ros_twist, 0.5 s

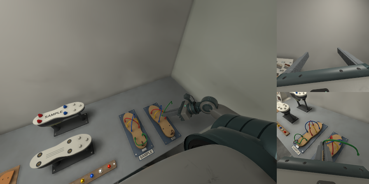R 351 -349 986, 49 48 -73, 52 -83 -20, 4. L 429 510 1355, 99 -9 -7, -7 -96 28, 128. Base. Head -27 49. Camera 120 -35 1601, 59 -30 -75, -45 -89 0

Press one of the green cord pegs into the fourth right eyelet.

right_twist: {linear: {x: -0.070, y: -0.069, z: -0.130}, angular: {x: -0.21, y: -0.05, z: 0.12}}
right_gripper: {position: 0.000}
left_twist: {linear: {x: -0.001, y: 0.000, z: 0.000}, angular: {x: 0.00, y: 0.00, z: 0.00}}
left_gripper: {position: 0.128}
cmd_vel: {linear: {x: 0.000, y: 0.000}, angular: {z: 0.000}}
head: {pan: 0.00, tilt: 0.00}
